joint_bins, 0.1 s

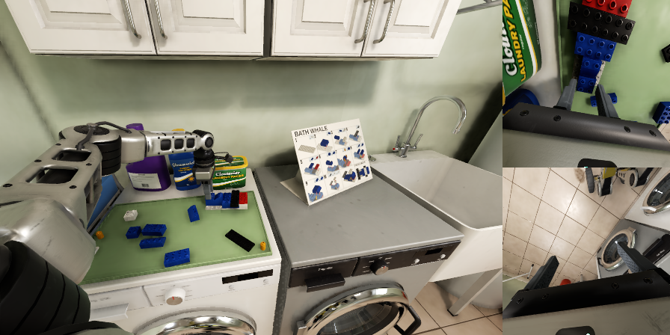R joints -10 107 31 134 -64 92 -129, 279 -292 1087, 0 0 -100, 0 100 0, 110. L joints 97 64 -113 64 101 -75 125, 476 513 917, 0 0 -100, -79 -61 0, 36. Torso joints 431. Base. Head 36 29. Camera 114 54 1331, 71 52 -48, 59 -81 0

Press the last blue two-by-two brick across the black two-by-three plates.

128 128 128 128 128 128 128 255 134 142 129 142 123 123 131 84 128 128 128 128 128 128
